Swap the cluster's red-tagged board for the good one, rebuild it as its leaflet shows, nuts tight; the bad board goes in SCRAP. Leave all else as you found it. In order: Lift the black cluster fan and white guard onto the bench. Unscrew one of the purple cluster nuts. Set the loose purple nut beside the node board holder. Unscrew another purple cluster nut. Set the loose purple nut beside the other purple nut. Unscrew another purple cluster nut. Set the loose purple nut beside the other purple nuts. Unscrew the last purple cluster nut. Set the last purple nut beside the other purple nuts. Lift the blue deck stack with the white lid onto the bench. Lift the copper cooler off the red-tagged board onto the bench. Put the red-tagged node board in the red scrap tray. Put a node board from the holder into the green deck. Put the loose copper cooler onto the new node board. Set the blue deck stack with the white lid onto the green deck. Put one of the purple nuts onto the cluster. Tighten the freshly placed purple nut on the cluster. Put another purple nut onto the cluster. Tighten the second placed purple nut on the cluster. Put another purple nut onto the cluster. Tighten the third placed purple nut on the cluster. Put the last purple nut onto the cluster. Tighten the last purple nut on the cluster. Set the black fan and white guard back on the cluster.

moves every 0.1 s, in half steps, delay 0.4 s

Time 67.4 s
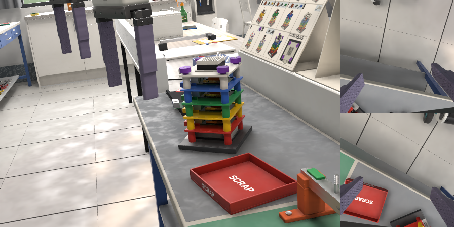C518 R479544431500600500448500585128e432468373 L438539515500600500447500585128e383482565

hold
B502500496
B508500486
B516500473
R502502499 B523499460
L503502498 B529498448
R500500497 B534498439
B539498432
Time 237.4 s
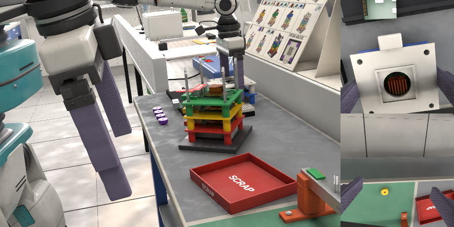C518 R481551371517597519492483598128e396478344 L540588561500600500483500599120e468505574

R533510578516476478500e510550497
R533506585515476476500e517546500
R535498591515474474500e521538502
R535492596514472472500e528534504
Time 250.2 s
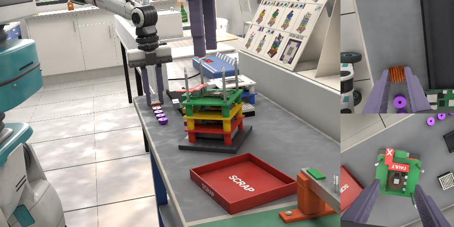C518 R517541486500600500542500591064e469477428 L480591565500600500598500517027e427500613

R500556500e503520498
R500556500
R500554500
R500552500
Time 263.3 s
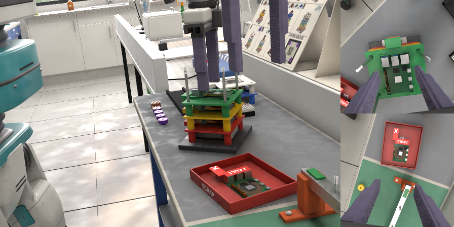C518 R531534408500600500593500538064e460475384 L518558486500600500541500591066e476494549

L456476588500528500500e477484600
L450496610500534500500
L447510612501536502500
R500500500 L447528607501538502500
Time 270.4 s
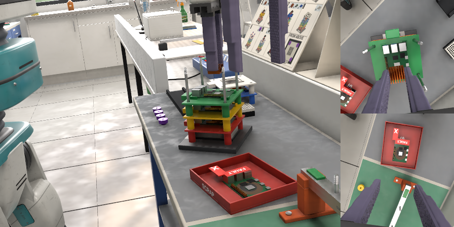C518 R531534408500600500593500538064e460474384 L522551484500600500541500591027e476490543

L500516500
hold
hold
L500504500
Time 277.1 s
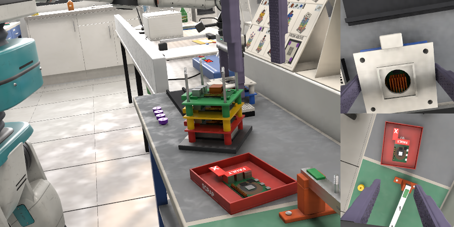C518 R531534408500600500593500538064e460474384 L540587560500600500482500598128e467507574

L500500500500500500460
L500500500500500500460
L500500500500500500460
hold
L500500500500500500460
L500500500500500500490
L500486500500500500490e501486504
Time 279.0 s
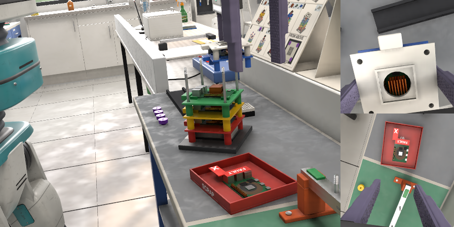C518 R531534408500600500593500538064e460474384 L537555546501600500496500600120e468492576

L477478395498522501500e518480444
L478494394500522500500
L478502394500522500500
L477506395498522501500
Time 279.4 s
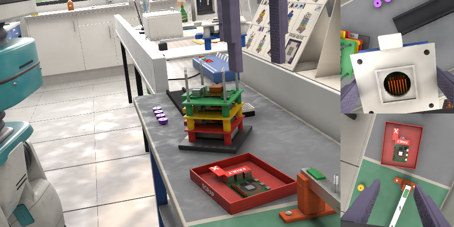C518 R531534408500600500593500538064e460474384 L532538527500600500512500599120e471485568

L477508400497520500500
L482506416499516498500
L487504440500512500500
L494502465
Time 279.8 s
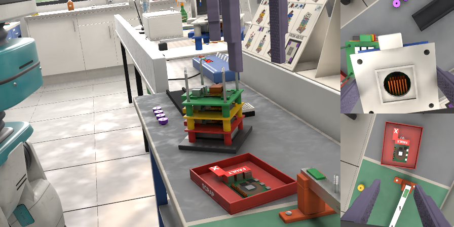C518 R531534408500600500593500538064e460474384 L527535504500600501528499596120e475483555

L498500487
hold
hold
L500498500500502500500
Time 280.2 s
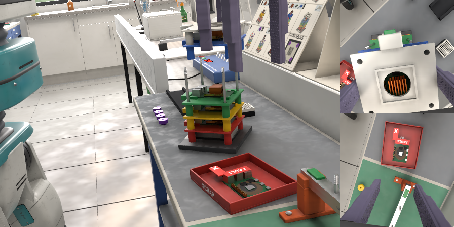C518 R531534408500600500593500538064e460474384 L523537485500600500540500592120e476484542

hold
L496500501
L492502503
L491504504e498498517
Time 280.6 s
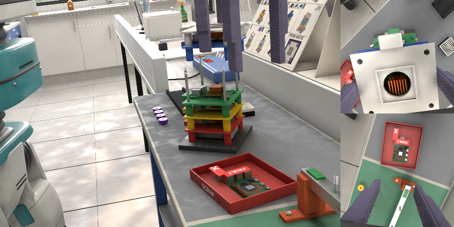C518 R531534408500600500593500538064e460474384 L523537484500600500540500591120e476484541

L494504505e498498514
L492502503e499498508
L491504502
L494504502
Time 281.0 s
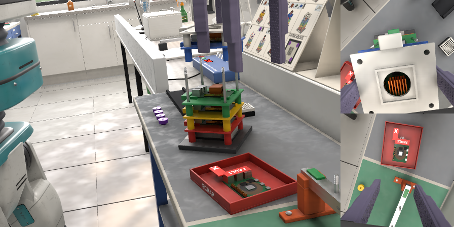C518 R531534408500600500593500538064e460474384 L522538484500600500541500591120e476484542

L495506504
L497508502
L498508501
L500508500
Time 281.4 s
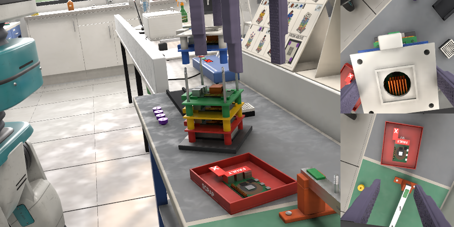C518 R531534408500600500593500538064e460474384 L520539484500600500541500591120e476484544

L500508500
L499508498
L499508498
hold
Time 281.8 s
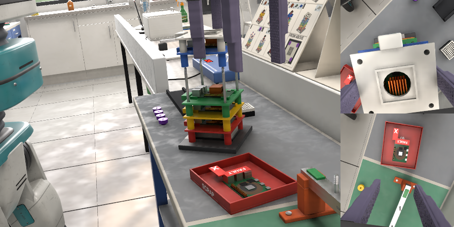C518 R531534408500600500593500538064e460474384 L519541485500600500541500591120e476485545

hold
hold
L500514500
L500532500
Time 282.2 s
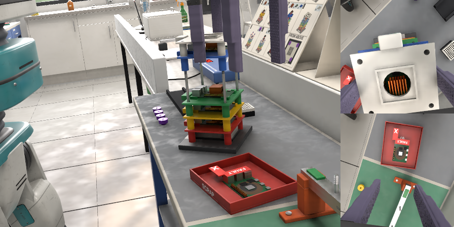C518 R531534408500600500593500538064e460474384 L519543485500600500541500591120e476486545

L498540501
L500538500
L500538500
L500538500
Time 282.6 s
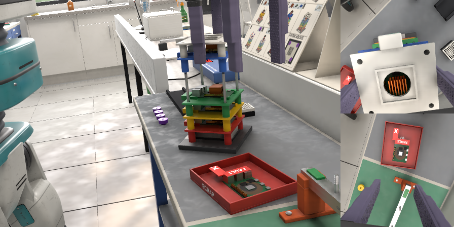C518 R531534408500600500593500538064e460474384 L519544485500600500541500591120e476487545

L500534500
L500528500
L500520500
L500514500
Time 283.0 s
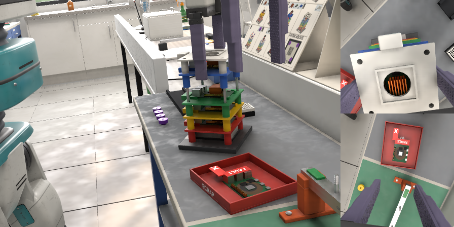C518 R531534408500600500593500538064e460474384 L519553485500600500541500591120e476492546

L500508500
hold
hold
L500498500
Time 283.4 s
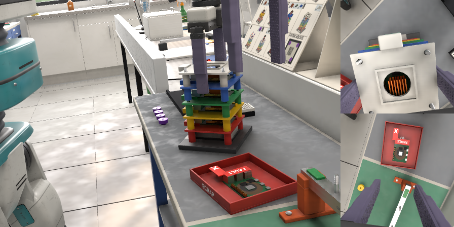C518 R531534408500600500593500538064e460474384 L519560485500600500541500591120e476495546

hold
hold
hold
L500500500500500500515
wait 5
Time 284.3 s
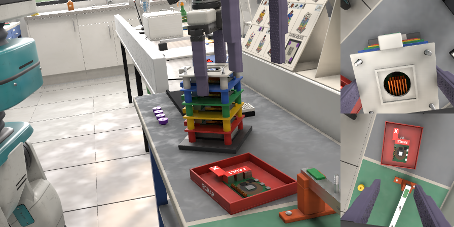C518 R531534408500600500593500538064e460474384 L520561485500600500541500591120e476496546

hold
L500482500
L498458501
L498436501
L498424501
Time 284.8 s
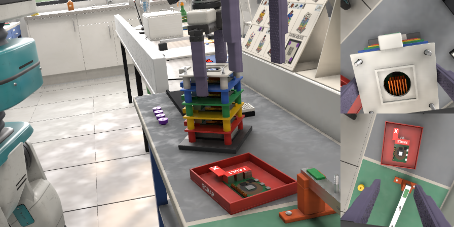C518 R531534408500600500593500538064e460474384 L520561485500600500541500591128e476496546

L489428518500506500500
L475442544500514500500
L459462573500524500500e485486584
L445482593500534500500e475496606
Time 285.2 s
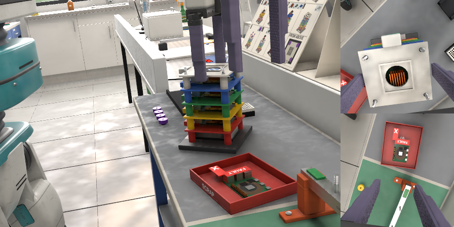C518 R531534408500600500593500538064e460474384 L519550485500600500541500591128e476492546

L438498604501538502500e462504616
L437508607500538503500
L439528603500540503500
L442548596502540503500
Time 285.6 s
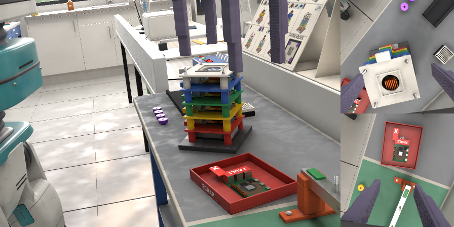C518 R531534408500600500593500538064e460474384 L513539497501600500553500585128e475487557

L447568587502540503500
L453582580501538502500
L456588578501538502500
L455588576501538502500
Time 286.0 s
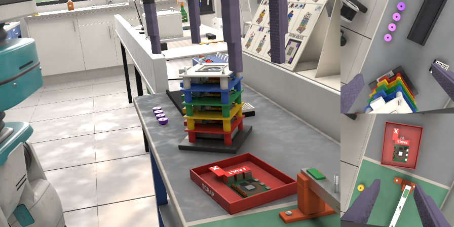C518 R531534408500600500593500538064e460474384 L500543519501600499576500565128e465489582

L458582571501534502500
L462574566500532500500e436508541
L468558551500526500500
L478540534500516500500
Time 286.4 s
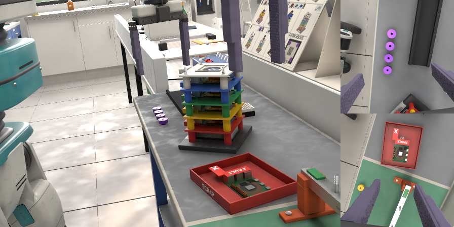C518 R531534408500600500593500538064e460474384 L490560537500600500591500540128e451497598

L489522518500508500500
hold
hold
hold
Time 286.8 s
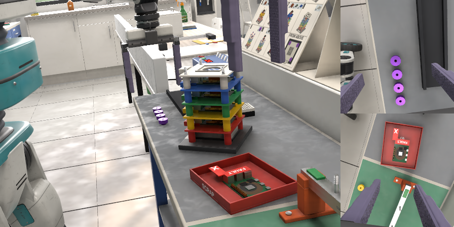C518 R531534408500600500593500538064e460474384 L482575550500600500598500520128e437500608

hold
hold
L502500499
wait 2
L501500502500500500460
L500500500500500500460
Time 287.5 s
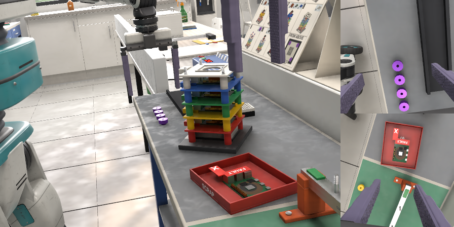C518 R531534408500600500593500538064e460474384 L482577551500600500598500518128e434500609

L500500500500500500460
hold
L500500500500500500460
L500500500500500500460
L500500500500500500461
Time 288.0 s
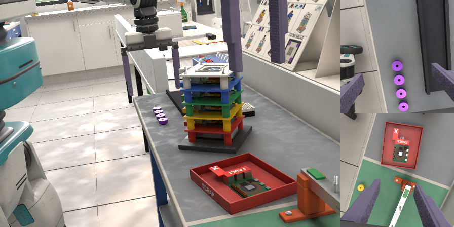C518 R531534408500600500593500538064e460474384 L482577551500600500598500518127e435500609

hold
hold
L500508500
L500520500
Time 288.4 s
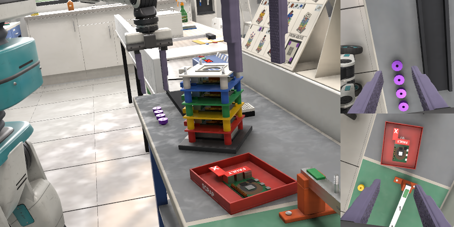C518 R531534408500600500593500538064e460474384 L482577551500600500598500518044e435500609

L500534500
L500542500
L500546500
L500544500
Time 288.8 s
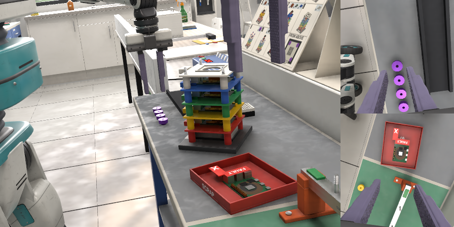C518 R531534408500600500593500538064e460474384 L482578551500600500598500518037e435501609

L500534500
L500524500
L500512500500500500500
L500504500
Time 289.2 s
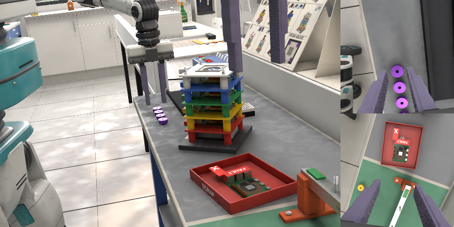C518 R531534408500600500593500538064e460474384 L482587551500600500598500518037e435503608

hold
hold
L500500500500500500464
hold
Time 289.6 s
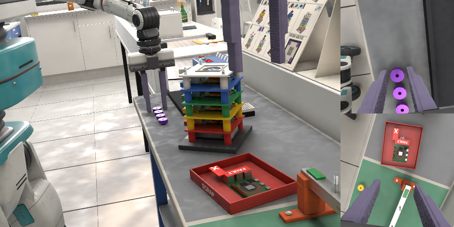C518 R531534408500600500593500538064e460474384 L482592551500600500598500518037e436505608

hold
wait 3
L500498500
L500480497500496500500
L502454493500490500500
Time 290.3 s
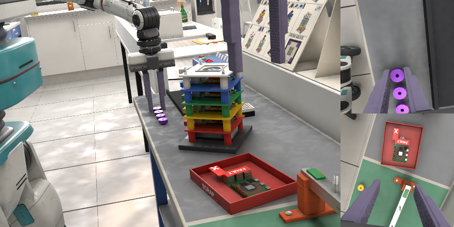C518 R531534408500600500593500538064e460474384 L482592551500600500598500518025e436505608

L510430473500466500500
L519416448500434500500e543482478
L525410429501410502500e564484462
L527412422500400503500e571482452
L527414420498394501500
